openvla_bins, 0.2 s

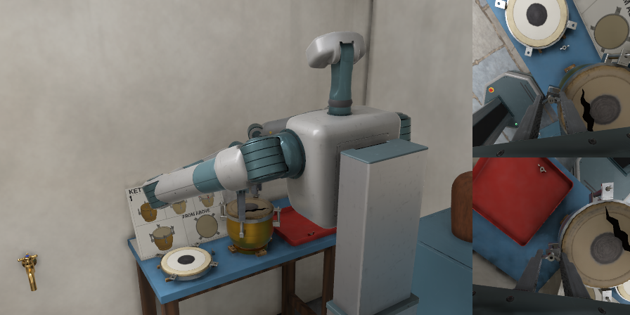R 90 141 1854, 3 95 32, -51 29 -81, 34. L 20 223 1635, 3 94 33, -11 -33 94, 34. Base. Camera 950, -3 -95 -33

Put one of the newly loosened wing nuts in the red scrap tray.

128 128 128 128 128 128 49 128 128 128 129 166 141 93 128 128 128
